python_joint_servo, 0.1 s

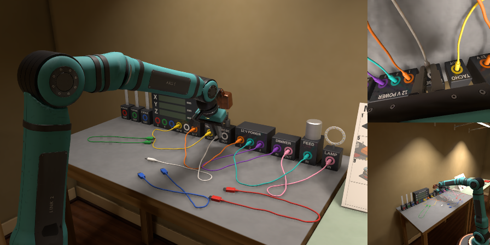R joints -14 8 101 4 45 -9, 792 191 65, 41 15 -90, -35 94 0, 10. Camera 23 -783 561, 50 80 -34, 84 -54 -3
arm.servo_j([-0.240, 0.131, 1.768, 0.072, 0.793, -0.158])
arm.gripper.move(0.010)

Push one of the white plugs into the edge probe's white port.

arm.servo_j([-0.247, 0.169, 1.758, 0.068, 0.762, -0.146])
arm.gripper.move(0.000)
